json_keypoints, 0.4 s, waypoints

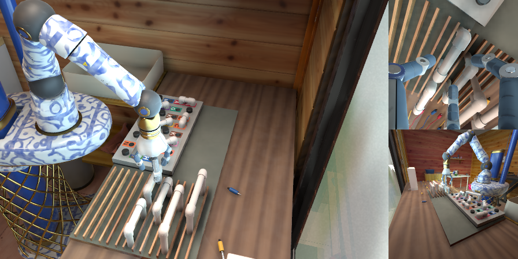R 417 -218 131, 0 1 -100, 97 -25 0, 61, tips 0 -38 147, 33 19 147, -33 19 147. Base. Camera 540 -947 920, 0 76 -65, 100 0 1
{"arm": {"points": [417.2, -219.1, 251.2, 377.9, -208.0, 131.3, 456.2, -228.3, 131.0], "thumb": [0.0, -38.4, 146.7], "index": [33.3, 19.3, 146.6], "middle": [-33.4, 19.2, 146.5]}, "base": [0.0, 0.0, 0.000]}

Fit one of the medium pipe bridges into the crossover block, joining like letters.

{"arm": {"points": [418.0, -222.4, 243.9, 378.8, -211.9, 124.0, 456.8, -232.7, 123.9], "thumb": [0.0, -38.8, 146.6], "index": [33.1, 18.8, 146.6], "middle": [-33.6, 18.9, 146.5]}, "base": [-0.1, -0.1, 0.000]}
